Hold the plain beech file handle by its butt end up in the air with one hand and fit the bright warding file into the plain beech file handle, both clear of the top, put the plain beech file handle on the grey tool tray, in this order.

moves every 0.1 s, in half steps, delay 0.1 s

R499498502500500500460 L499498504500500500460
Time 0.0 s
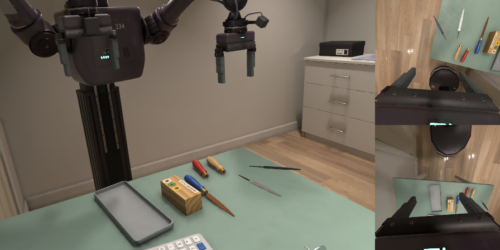C518 R438522433500600500580500561110e366444459 L531539465500600500420500439110e514459539

R501500502500498500460 L502498501498500499460
R505502506499492502460 L505498497498500499460
R510502507497484503500 L510496495497500497500
R516504509496478505460 L515494492493500494460
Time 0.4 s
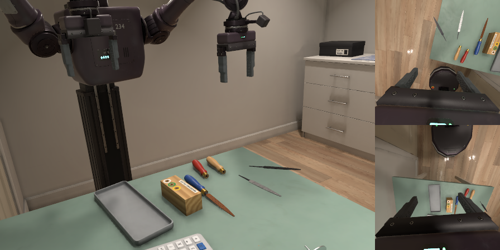C518 R438522433499600500577501564096e367444459 L532538464500600499420500439092e514460539

R522506511496470505460 L523492486490500493460
R525506514496466507469 L528492481488502492462
R527508514496464507500 L533490479486502490500
R528508512496464507500 L539488474484502489500
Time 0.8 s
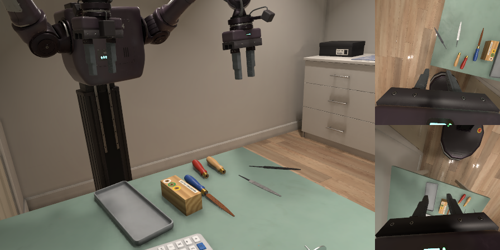C518 R444524435494600496560506580043e374442461 L537537460506599492420500440034e515460540

R526508512494464507500e545490517 L542486471483502489500
R526508512494464507500e544490519 L542486471483500487500
R526508512496464507500 L540486470483500487500
R526508512496462507500 L541486468483502487500e511520497
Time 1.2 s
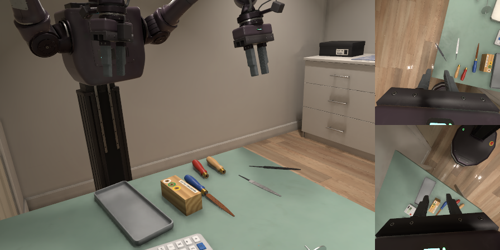C518 R450526437491599490535512593043e382440464 L547534453515597479419500441032e516461541

R528508512496462507500 L543486469483502487500e515524498
R528508510496464507500 L542486471483502489500e515524500
R528508510496464507500e537506509 L540484470483502489500e511520499
R526508512494464507500e533510501 L542484471481502486500
